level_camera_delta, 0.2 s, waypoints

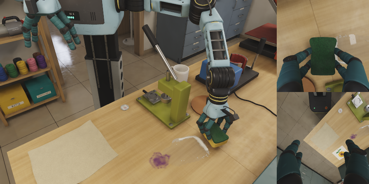R -247 233 535, 0 100 0, 99 0 -13, 112, tips 19 -66 131, 19 66 131, -19 66 131, -19 -66 131. L 276 572 492, 6 98 -16, -93 0 -36, 47, tips 19 32 132, 19 -32 132, -19 -32 131, -19 33 131. Camera 620, 0 62 79, 100 1 0

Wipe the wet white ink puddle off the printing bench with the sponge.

R500500500500500500500 L500500500500500500485t500497500i500505499m500505499r500494500
